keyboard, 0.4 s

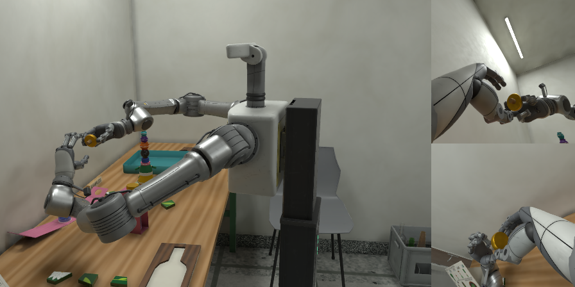R -455 367 1451, -24 19 -95, -95 18 27, 39, tips 14 22 134, 25 78 135, 7 78 135, -11 47 60. L -472 378 1389, 21 -13 97, 25 96 7, 64, tips 12 -11 134, 26 -91 135, 7 -91 135, -11 -43 71. Base. Camera 1494, 0 26 97, 100 1 0

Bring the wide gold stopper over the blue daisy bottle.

R> a23 f13 w16 i14 q1 l3 x15 L> a9 f42 s25 k11 q9 l2
